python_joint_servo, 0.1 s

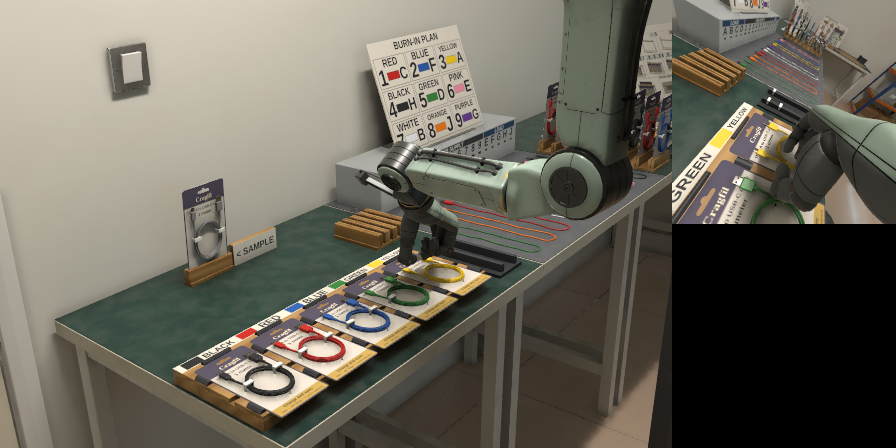R joints 16 -7 95 -33 -82 96, 421 -206 45, 16 3 -99, -27 -96 -7, 10, tips 22 35 129, 23 77 131, 8 53 89, -13 48 80. Torso joints 840. Base. Camera -150 1061 679, 48 -80 -37, -87 -50 -4
arm.servo_j([0.274, -0.114, 1.653, -0.579, -1.426, 1.678])
arm.gripper.move(0.010)
arm.move_thumb(0.022, 0.035, 0.129)
arm.move_index(0.023, 0.077, 0.131)
arm.move_middle(0.008, 0.053, 0.089)
arm.move_ring(-0.013, 0.048, 0.080)
torso.move(0.840)
base.move(0.000, 0.000, 0.000)

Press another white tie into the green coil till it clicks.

arm.servo_j([0.408, -0.076, 1.612, -0.576, -1.349, 1.572])
arm.gripper.move(0.011)
arm.move_thumb(0.022, 0.035, 0.128)
base.move(0.000, 0.000, -0.001)
